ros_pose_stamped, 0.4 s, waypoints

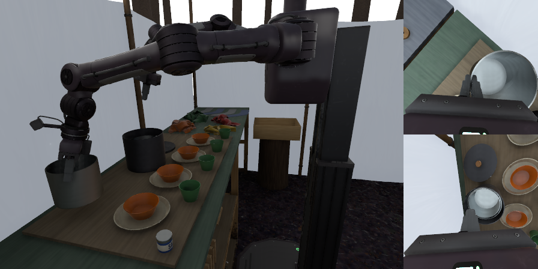R 686 -51 1134, 31 0 -95, -95 -1 -31, 0. L 681 434 977, 26 18 -95, 58 -81 1, 3. Base. Camera 151 871 1266, 26 -92 -30, -96 -26 -4
right_pose: {position: {x: 0.6860, y: -0.0515, z: 1.1344}, orientation: {x: -0.700, y: 0.696, z: -0.111, w: 0.110}}
right_gripper: {position: 0.0000}
left_pose: {position: {x: 0.6814, y: 0.4337, z: 0.9772}, orientation: {x: -0.940, y: -0.303, z: -0.151, w: 0.045}}
left_gripper: {position: 0.0034}
base: {forward: 0.0000, left: 0.0000, turn_left: 0.000}

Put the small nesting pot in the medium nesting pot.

right_pose: {position: {x: 0.6862, y: -0.0524, z: 1.1343}, orientation: {x: -0.700, y: 0.696, z: -0.111, w: 0.111}}
left_pose: {position: {x: 0.6835, y: 0.3086, z: 1.0614}, orientation: {x: -0.969, y: -0.189, z: -0.155, w: 0.023}}
left_gripper: {position: 0.0000}
base: {forward: -0.0001, left: -0.0001, turn_left: 0.000}
